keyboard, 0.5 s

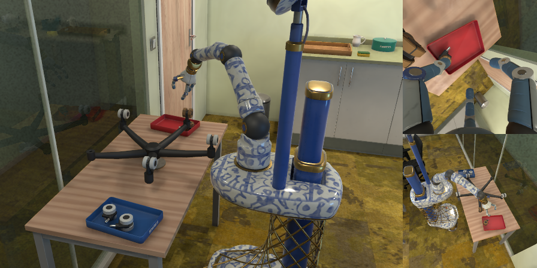R -100 718 2009, -34 88 34, -12 -40 91, 83, tips 0 -49 146, 43 25 146, -43 25 147. Base. Camera 967, 0 44 90, 100 -1 0

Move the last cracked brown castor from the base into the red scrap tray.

> d48 f3 s104 i1 q5 l4
